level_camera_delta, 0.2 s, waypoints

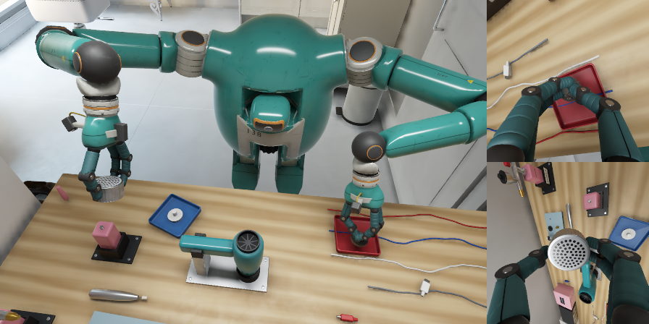R -277 487 385, -11 90 -43, 20 44 88, 49, tips 0 -33 145, 12 33 146, -12 33 146. L 282 712 398, 5 91 -42, -82 28 51, 0, tips 0 9 145, 12 0 143, -12 -12 147. Base. Camera 770, -1 74 67, 100 2 0

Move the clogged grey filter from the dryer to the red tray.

R500500500500500500485t500533488i500473493m500473492 L501504501t500491496i500501500m500516493 B500500500
